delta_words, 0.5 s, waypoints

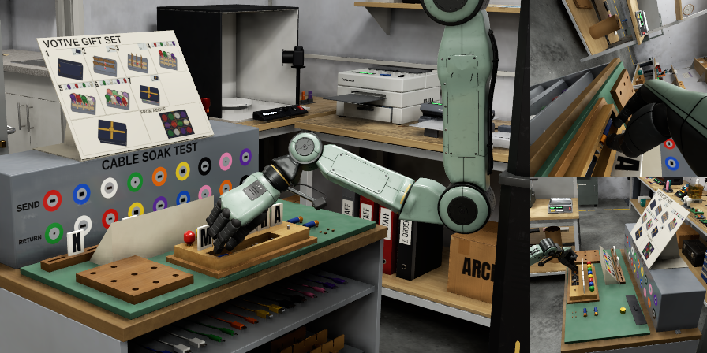R -79 560 1699, -45 83 34, -64 -4 -76, 6, tips 21 38 149, 21 74 151, 8 53 90, -13 48 80. Base. Camera 627, 0 24 97, 100 -1 0

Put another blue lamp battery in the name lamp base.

R right 2 up 21 away 4 open 9t499493500i499507500m500500500r500500501 B500500500
